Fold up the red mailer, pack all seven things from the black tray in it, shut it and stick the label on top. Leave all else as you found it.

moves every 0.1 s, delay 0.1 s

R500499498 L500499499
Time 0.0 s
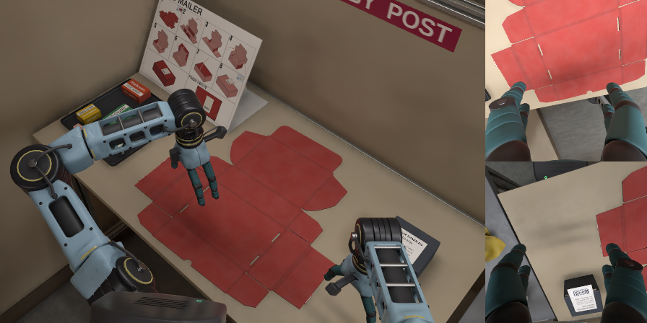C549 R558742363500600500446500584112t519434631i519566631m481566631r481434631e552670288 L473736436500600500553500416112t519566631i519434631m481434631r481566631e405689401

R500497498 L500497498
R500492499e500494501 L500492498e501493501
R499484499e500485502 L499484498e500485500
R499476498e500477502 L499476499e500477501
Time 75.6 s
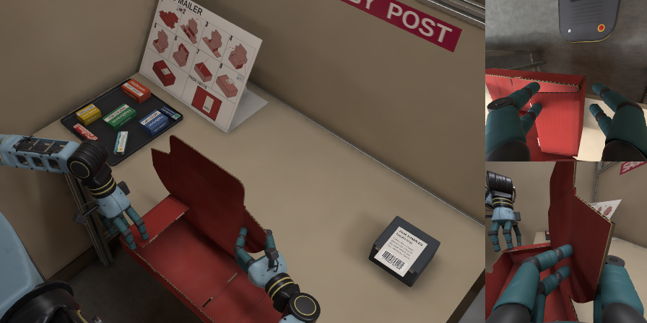C549 R501746402449502586586501551000t519503626i519515629m481512630r481500629e488720295 L432758412526594479431533565075t518546631i519455631m481454631r481545631e343714441

L496511491516495494500t500481498i500528496m500530496r500471496
L498512494521494492500t500478497i500532493m500534493r500468493
L500512497522494492500t500501500i500496500m500497500r500505500
L503510497519495493500r500510501
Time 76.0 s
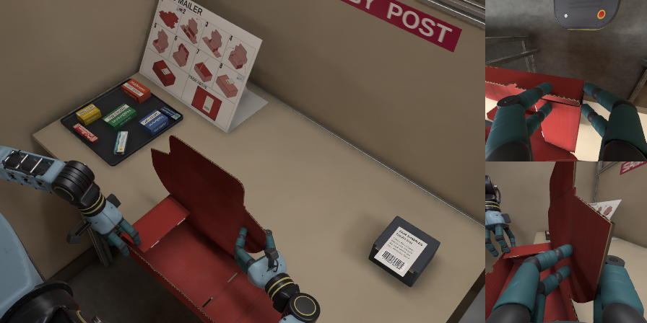C549 R501746402449502586586501551000t519503626i519515629m481512630r481500629e488720295 L430761409532595493429528564044t518532630i519472630m481470631r481530631e341716438

R497507499 L505507499512497495500m500479502r500513501
L505504502m500484501r500508501
R496506498 L505502505m500489500r500502500
L505502507t500499500i500499500m500495500r500498500
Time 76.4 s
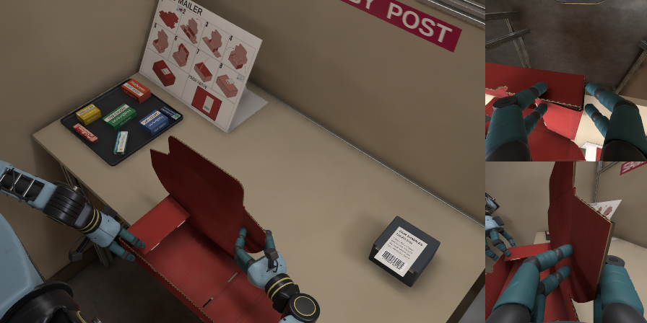C549 R501746402449502586586501551000t519503626i519514629m481512631r481500629e488720295 L432764409540591515427521565056t518537631i519464631m481461631r481539631e342719435

L505502507500500502500t500499500m500499500
L504503506500501504500i500501500m500502500r500497500
L503505504498501507500i500501500m500505500
L501507504497501510500t500498500i500503500m500511500r500497500
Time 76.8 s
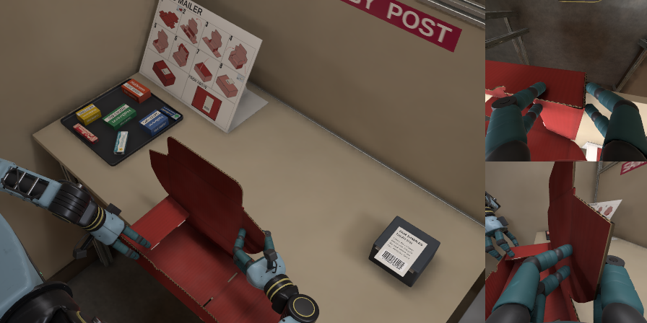C549 R500746401449502586586501551000t519503626i519514629m481513631r481500629e488720294 L433765411539591515427521566057t518536631i519463631m481455631r481537631e343719436

L500509504494501514500t500494499i500509499m500509500r500492499
L498511505493502517500t500487498i500519497m500519499r500481497
L498510506492502518500t500479495i500531491m500531494r500469491
L498509505493501517500t500479494i500531489m500535491r500465488
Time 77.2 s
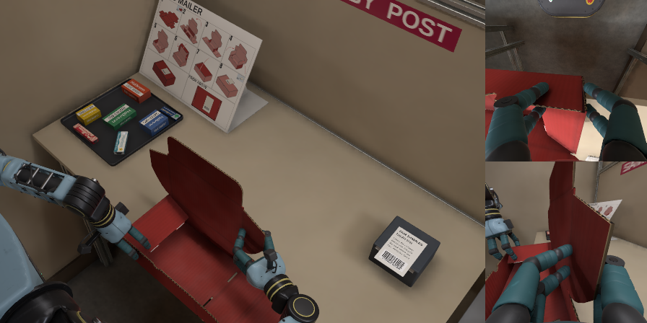C549 R500746401449502586586501551000t519503626i519514629m481513631r481500629e488720294 L433767412527596509427514566049t518533630i519467631m481461631r481534631e349720436

L498507503495501512500t500486496i500521492m500528492r500471490
L500506501497501507500t500488497i500515495m500522492r500471490
L500505500498501503500t500497501i500501501m500510497r500481495
L500504500498501502500t500507504i500487507m500497502r500495501
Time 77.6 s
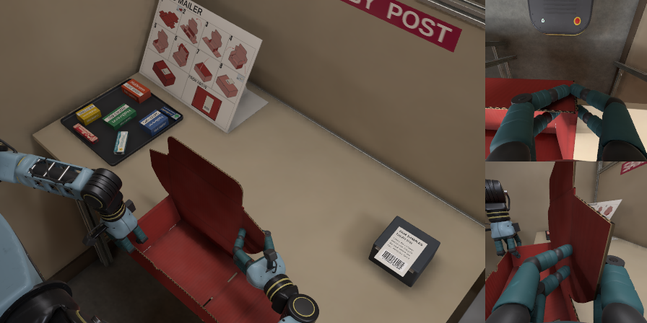C549 R500746401449502586586501551000t519503626i519515629m481513631r481500629e488720294 L431770414509600503425505566000t519511625i519498622m481486627r481519627e355720437

L500505500t500514505i500478508m500489504r500506503
L500505500499501502500t500512504i500479508m500490504r500505503
L499504501499500502500t500509503i500482505m500492503r500504502
L498503502t500501500i500494502
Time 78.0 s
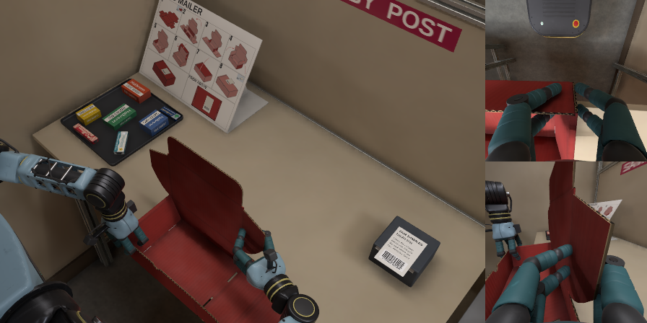C549 R500746401449502586586501551000t519503626i519514629m481513631r481500629e488720294 L431771414507600501426504567022t519522630i519483629m481478630r481522630e355720437

L497502503500500502500t500495499i500506499m500506499r500494499
L497503503500500502500t500489496i500517495m500516495r500485495
Lt500483494i500528488m500528489r500474489
L497502502t500484493i500527487m500529487r500475488
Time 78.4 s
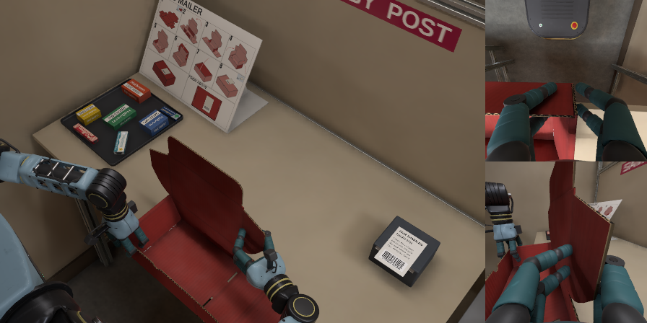C549 R500746401449502586586501551000t519503626i519514629m481512631r481500629e488720294 L431772414504600501426503567021t519519630i519482630m481477631r481519630e356720437

L497502502499500501500t500488495i500520489m500526487r500475488
L497502502499500502500t500495498i500508496m500522490r500479490
L497503503t500492496i500513493m500528485r500474486
R498506500 L496503503500500502500t500490495i500515491m500531483r500471484
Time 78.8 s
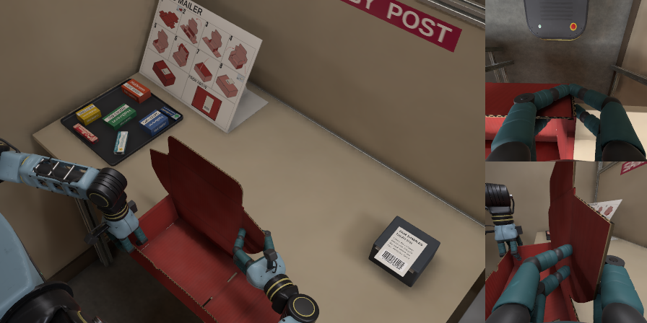C549 R500746401449502586586501551000t519503626i519514629m481512631r481500629e488720294 L430772415503600500426502567000t519509626i519498624m481482629r481516629e355720437

L495504503500499502500t500488494i500517489m500533481r500470482
L495505504500499503500r500470482
Lr500470482
hold
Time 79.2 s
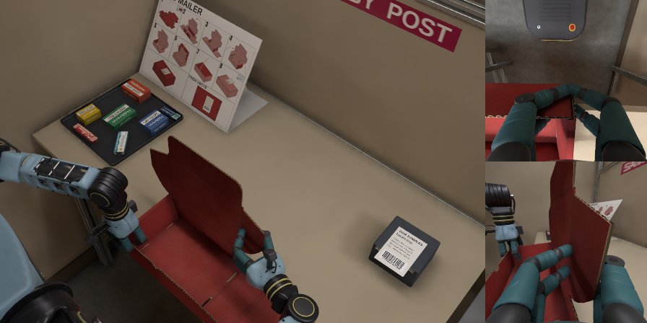C549 R500746401448502586586501552000t519503626i519514629m481512631r481500629e488720294 L430772415502600500426501567000t519509626i519499624m481482629r481515628e356720437

L496504503
L496503503
L496502502
L497501502
L497500502
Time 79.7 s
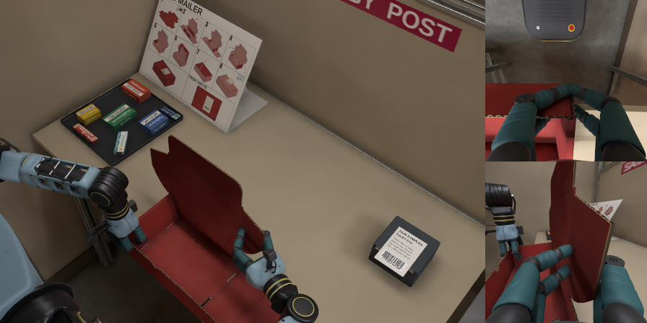C549 R500746401448502586586501552000t519503626i519515629m481512631r481500629e488720294 L430772415501600500426501567000t519509626i519499624m481482629r481514628e356720437

L497499501
hold
hold
L497500501
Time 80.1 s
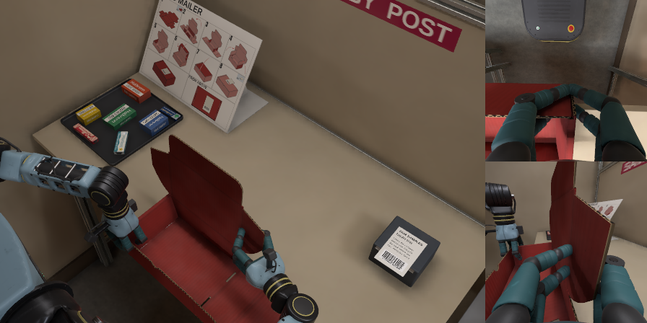C549 R500746401448502586586501552000t519503626i519515629m481512631r481500629e488720294 L430772416501600500426500567000t519509626i519499624m481482629r481514628e356720437

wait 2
L497502501
L497504501
L497506501
L497509501
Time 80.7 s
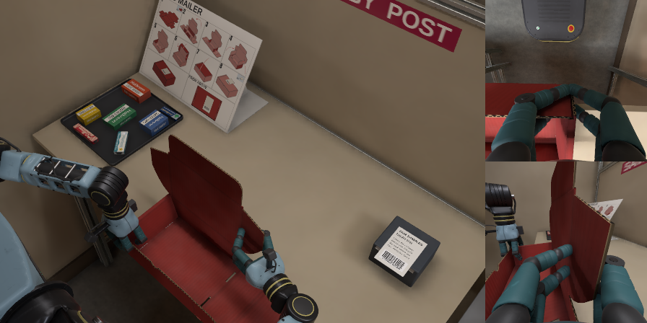C549 R500746401448503586586501552000t519503626i519515629m481512631r481500629e488720294 L430772416501600500426501567000t519509626i519499624m481482629r481514628e356720437

L497511501
L497514502
L496515502
L496515502
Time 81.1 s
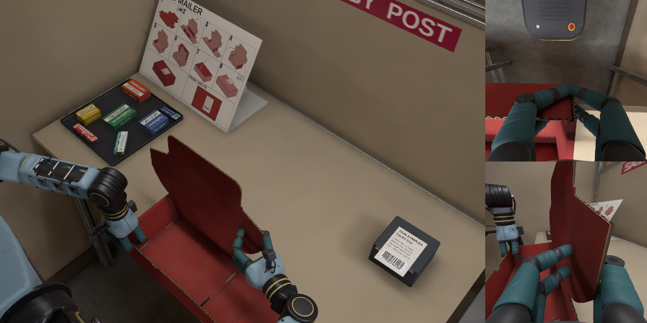C549 R499746401448502586586501552000t519503626i519514629m481512631r481500629e488720294 L430773416502600501426501567000t519509626i519499624m481482628r481514628e355720437

L496515502r500471483
Lm500533483
L497514502
L497512502r500471484
hold
L497511501
hold
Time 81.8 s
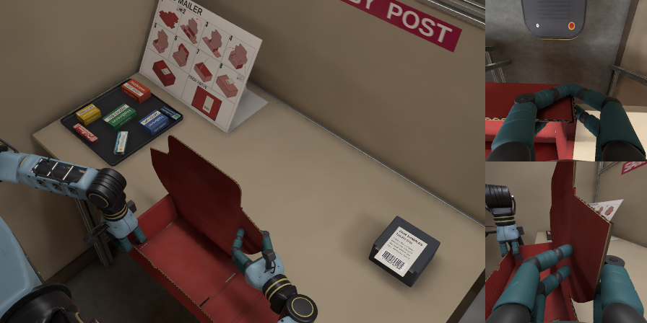C549 R499746401448502586586501552000t519503626i519514629m481512631r481500629e488721294 L430773416503600502426501567000t519509626i519499624m481482628r481514627e355720437

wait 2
L498505501t500490495i500514491m500530485r500474486
R502506502 L499501501t500499500i500501500m500517495r500487495
R503506503 L500499500t500511504i500484506m500501502r500503502
R503506503 L501498499t500516505i500476507m500493503r500511503
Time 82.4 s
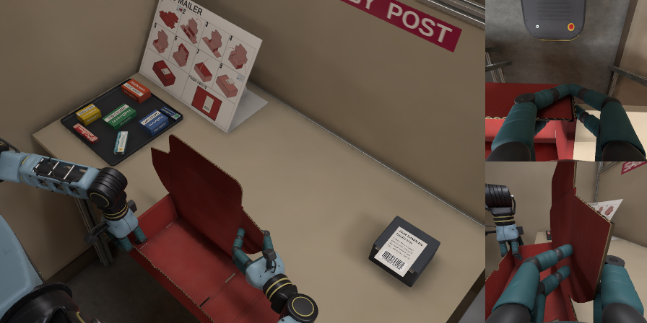C549 R500746401448502586586501552000t519503626i519515629m481512631r481500629e488721294 L430772416502600501426500567000t519510627i519498624m481482628r481515628e355720437

R502506502 L502497498t500515504i500473506m500491503r500513503
L503497498i500477503m500491502r500512502
R500506500 L504496497t500506500i500480501m500491501
L504496497499500500500t500506500i500483500m500491500r500505500
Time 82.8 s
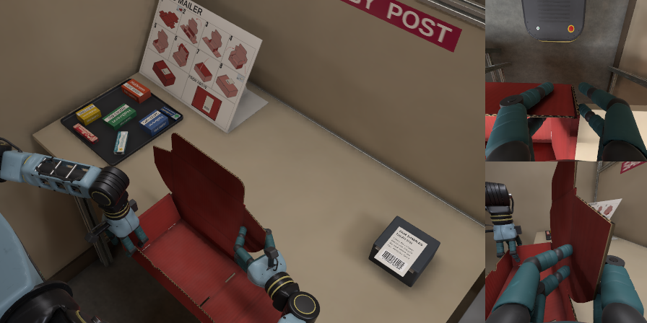C549 R501746402448503586586502552000t519503626i519515629m481512631r481500629e488721295 L430771415500600500426500567038t519526631i519472631m481472631r481527631e357720437

L503497497499501497500i500487499m500492500r500504500
L502496498498502494500t500507500i500488499m500491500r500506500
L502494498495502494500
L502490499491501497500t500507500i500492499m500492499r500507500
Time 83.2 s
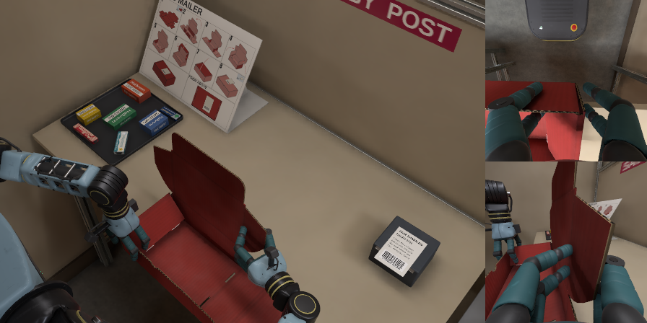C549 R501746402448503586586502552000t519503626i519515629m481512631r481500629e488721296 L431770414505600499427504568059t519533631i519457631m481462631r481532631e356720437

L502488499487501500500i500496499r500505500
L502486500485501502500t500504500m500495499r500505500
L502486502484502503500i500501500
L502487503483503505500i500502501m500499500
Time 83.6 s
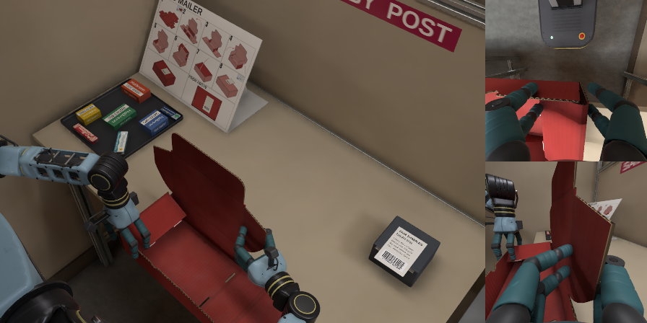C549 R501746402449503586586502551000t519503626i519515629m481512631r481500629e488721295 L432766413505599486428513568070t519538631i519452630m481456631r481537631e355719438

L502489503485503505500t500501500i500504501m500501501
L503491504488502505500i500505501m500504501
L507494508493501503500i500505501m500505501
L512497513498500500500t500499500i500502500m500502500
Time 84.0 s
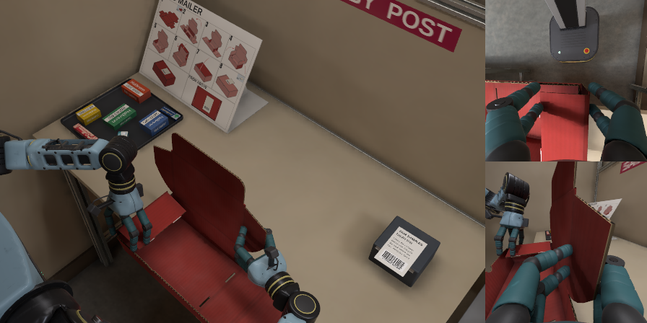C549 R501746403449503586586502551000t519503626i519515629m481512631r481500629e488721295 L433761415498594467429522567067t519540631i519456631m481457631r481541631e358718439

L517499517505499495500t500494500i500507500m500506500r500493500
L519501519511497490500t500491499i500512499m500511499r500487499
L518503518514495487500t500491499i500512499m500512499r500486499
L515504516515495486500t500492499i500509499
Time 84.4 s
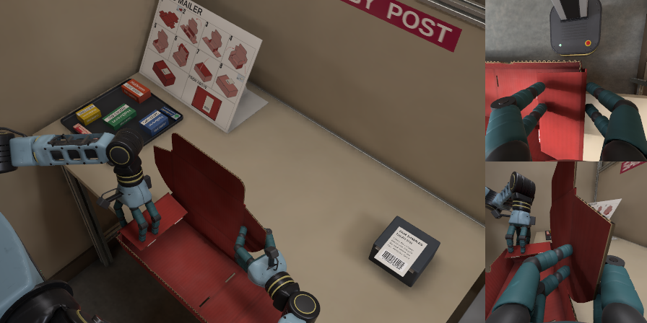C549 R501746403449503586586501551000t519503626i519515629m481512631r481500629e488721295 L439761421505596473429523567054t519534631i519464631m481464631r481535631e361717440

L510503510511497490500t500494500i500505500
Lt500495500
Li500500501m500500501r500496500
Lt500497500i500498501m500499501r500498500
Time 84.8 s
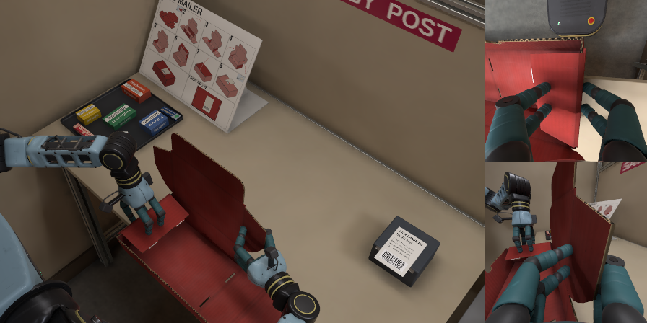C549 R501746402449503586586501551000t519503626i519515629m481512631r481500629e488721295 L442762424516597484429522567043t519530631i519470630m481470630r481531631e358717440

Lt500498500m500498500
Lt500499500i500499500r500499500
Lt500499500m500500499
Lt500501500m500499500r500501500
Lt500503500i500497500m500498500r500503500
Lt500505500i500495500m500495501r500505500
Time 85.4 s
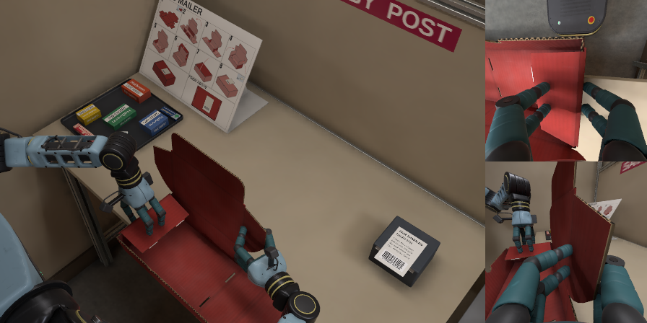C549 R501746402449503586586501551000t519503626i519515629m481512631r481500629e488721295 L442762424516597485429522567046t519532631i519469631m481468630r481532631e358717440

Lt500513500i500485500m500488501r500513500
Lt500514500i500484500r500514500
Lt499509500i500485499m500492500r500513499
Lt499502500i500496500r500504500
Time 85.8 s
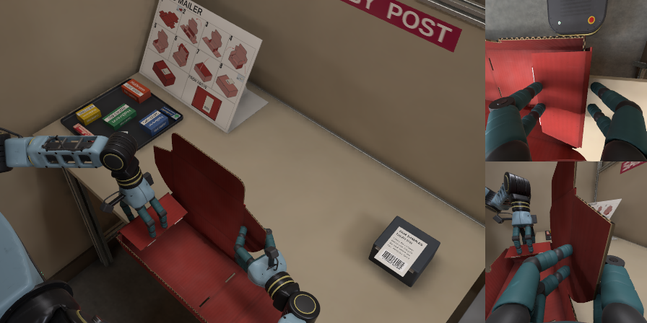C549 R501746403449503586586501551000t519503626i519515629m481512631r481500629e488721295 L443762424516597484430523567073t519545631i519456631m481458631r481544631e358717440

Lt500498500i500501500r500499500
Lt500496500i500506500m500502500r500494500
L500501501t500494500i500511500m500510499r500489500
L500503501t500486499i500522498m500523497r500478498
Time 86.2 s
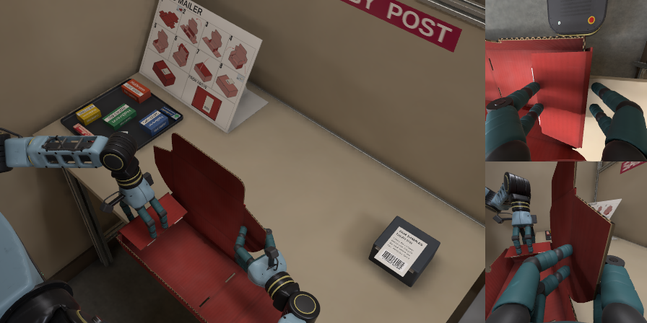C549 R501746403449503586586501551000t519503626i519515629m481512631r481500629e488721295 L443762424516597484430523567073t519544631i519455631m481456631r481545631e358717440

L500506501502500503500t500478497i500533494m500535493r500467494
L500510500505500506500t500482497i500525495m500527494r500475495
L501512500507500507500t500505501i500491502m500489502r500506501
L501514498507500506500t500506502i500485504m500483504r500506502
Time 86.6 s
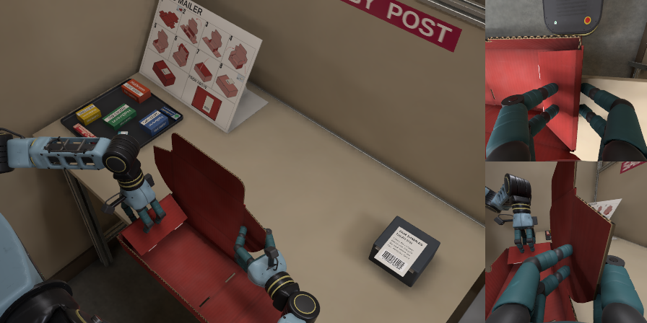C549 R501746402449503586586501551000t519503626i519515629m481512631r481500629e488720295 L442764425512599488429517568028t518526629i519482627m481483628r481526629e359717440

L501516499506500506500t500507502i500482504m500481504r500508502
L499514500505500506500t500498501i500492502r500500501
L498510502504500505500t500496500m500496501r500498500
L497506502t500495500i500497500m500497500r500495500
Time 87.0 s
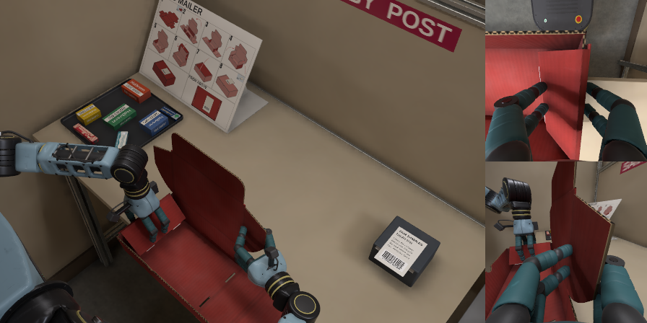C549 R501746402449503586586501551000t519503626i519515629m481512631r481500629e488721295 L442769425505600495428507569052t518532632i519464632m481464632r481532631e364717438

L497504502t500497499i500506499m500505499r500495499
L497503502501500501500t500496499i500511498m500511498r500492498
L497503502t500495499i500513498m500512498r500492498
L497503502501500501500t500495499i500512498m500511499r500493499
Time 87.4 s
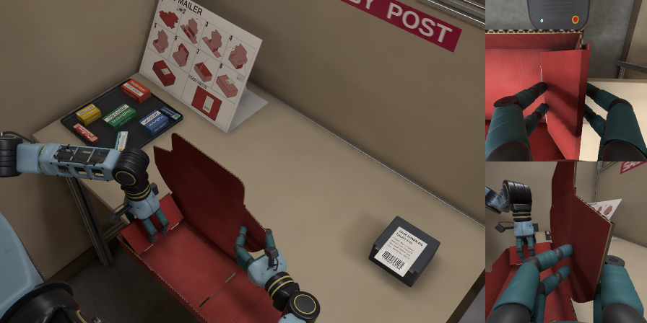C549 R501746402449503586586501551000t519503626i519515629m481512631r481500629e488721295 L442770426503600496428505569044t518527631i519466631m481466631r481526630e364717438

hold
L497502502501500501500m500507499
L497503502
L497503502501500501500
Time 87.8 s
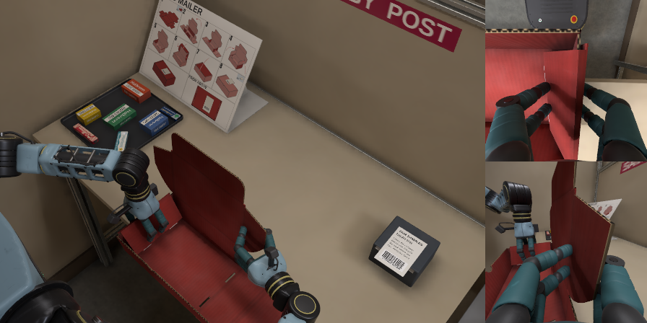C549 R501746402448503586586501551000t519503626i519515629m481512631r481500629e488721295 L441771426503600497428504569037t518524630i519470631m481470631r481523630e364717438

L497503503
L496503503501500501500
L496503503
L496504503501500501500
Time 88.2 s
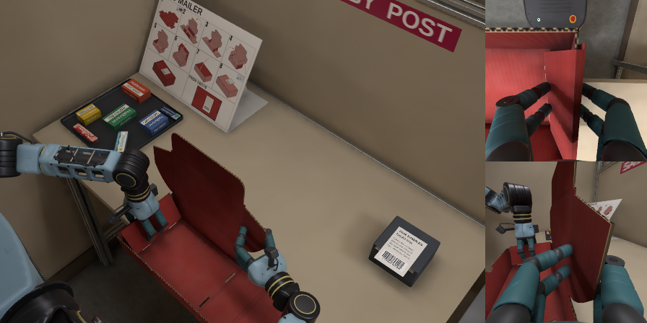C549 R501746402448503586586501552000t519503626i519515629m481512631r481500629e488721296 L441772426502600498428503569036t518523630i519471630m481470631r481521630e364718438

L496504504
L495504504501500501500
L495504504
L495505504501500502500
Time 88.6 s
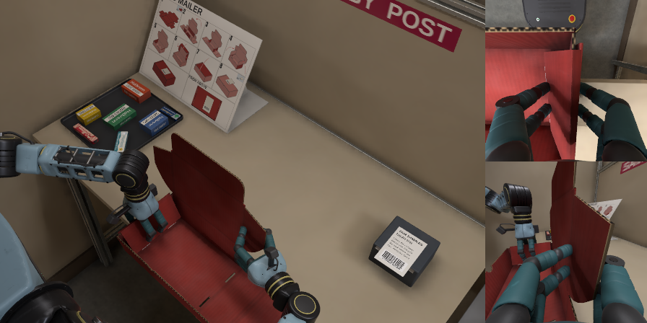C549 R501746402448502586586501552000t519503626i519515629m481512631r481500629e488721296 L440772427502600499428502569037t518523630i519470630m481470630r481521630e364717438

hold
hold
hold
hold
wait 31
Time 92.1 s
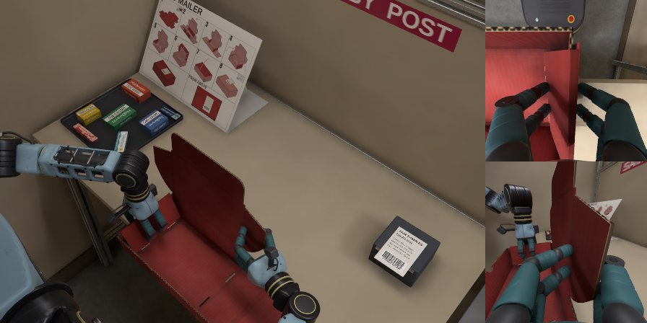C549 R501746402448502586586501552000t519503626i519515629m481512631r481500629e488721296 L440772427501600499428502569037t518523630i519470630m481469630r481521630e364717438

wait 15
L496503503
L496502503
L496501503
L497500503
L497499502
hold
hold
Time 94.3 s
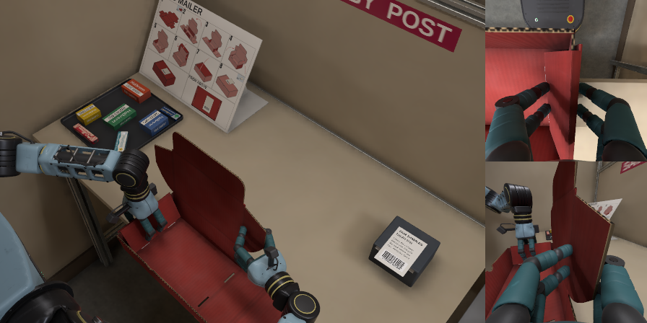C549 R501746403448503586586502552000t519503626i519515629m481512631r481500629e488721296 L440772428500600499428501569037t518523630i519470630m481469631r481521630e364717438

hold
R499506497
R498506497
R498506497
hold
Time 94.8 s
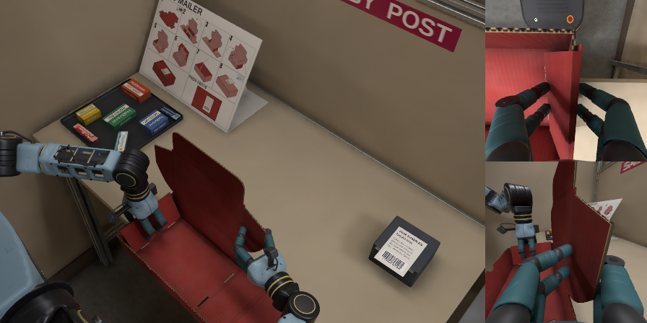C549 R501746402448503586586502552000t519503626i519515629m481512631r481500629e488721295 L440772428500600499428501569037t518523630i519470630m481469631r481521630e364717438

L498500501
hold
hold
hold
hold
hold
hold
hold
hold
hold
hold
hold
hold
hold
hold
hold
hold
hold
hold
hold
hold
hold
hold
hold
hold
hold
hold
hold
hold
hold
hold
hold
hold
hold
hold
hold
hold
hold
hold
hold
hold
hold
hold
hold
hold
hold
hold
hold
hold
hold
hold
hold
Rt499515490m500467477
hold
hold
R500506498
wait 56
R499506497 L498501500496501495500
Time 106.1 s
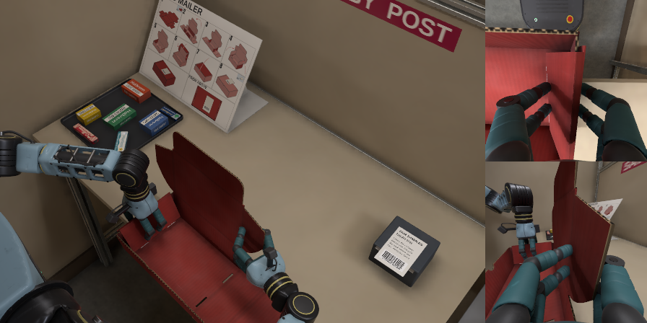C549 R500746402448503586586502552000t519503626i519515629m481512631r481500629e488721295 L440772428500600499428500569036t518523630i519471630m481470631r481521630e364717438

R497506497 L499502500491502490500t500501500i500505499r500501500
R496506496 L499503500488502487500t500502501i500503500m500504500r500504501
R495506495 L500503499488502487500i500500501m500500501r500502501
R495506496 L501502499491501491500t500497500i500506500m500505500r500495500
